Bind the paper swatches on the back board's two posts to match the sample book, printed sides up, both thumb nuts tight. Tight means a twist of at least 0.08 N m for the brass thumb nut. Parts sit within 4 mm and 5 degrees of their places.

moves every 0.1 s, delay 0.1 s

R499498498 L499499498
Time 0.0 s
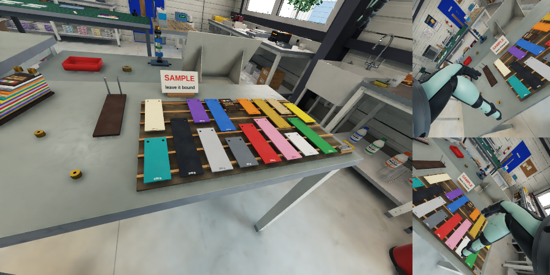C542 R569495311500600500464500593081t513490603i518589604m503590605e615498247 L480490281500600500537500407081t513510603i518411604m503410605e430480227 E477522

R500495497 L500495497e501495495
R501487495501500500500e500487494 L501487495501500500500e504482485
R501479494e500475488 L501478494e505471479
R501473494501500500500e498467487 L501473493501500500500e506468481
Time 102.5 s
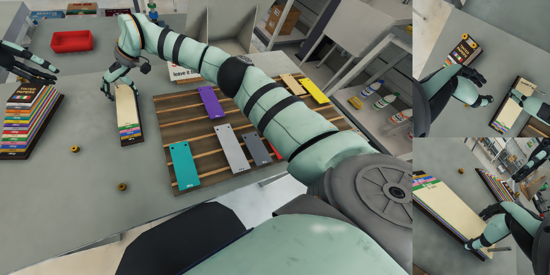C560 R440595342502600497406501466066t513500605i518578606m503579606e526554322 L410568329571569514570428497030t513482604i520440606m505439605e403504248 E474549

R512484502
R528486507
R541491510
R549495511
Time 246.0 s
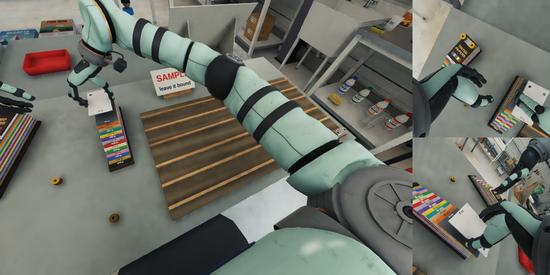C557 R430581329500600500411500454054t514503604i519569605m503570606e518547318 L404569311569569522569428506030t513482604i520440606m505439605e392502229 E474546

R503499500
hold
hold
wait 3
R501499499504501502500
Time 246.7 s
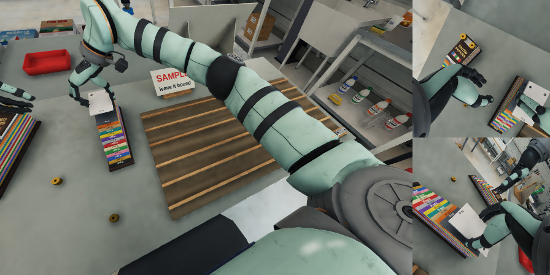C557 R431581329500600500411500454054t514503604i519569605m503570606e519547318 L404569311569569522569428506030t513482604i520440606m505439605e392502229 E474546

R501500498507502504500
R502500498505502504500
R502501499
R502503499
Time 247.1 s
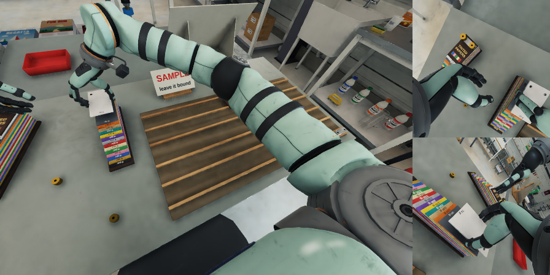C557 R431582329495600508410499456054t514503604i519569605m503570606e522549320 L404569311569569522569428506030t513482604i520440606m505439605e392502229 E474546

R501504499
R501503499
R502502499
R502502499
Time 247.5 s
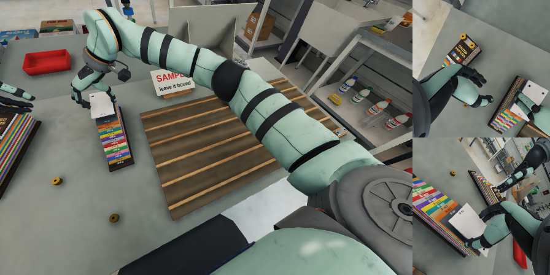C557 R430584329495600507410499456054t514503604i519569605m503570606e522550320 L404569311569569522569428506030t513482604i520440606m505439605e392502229 E474546

R502501499
hold
hold
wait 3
R501500499
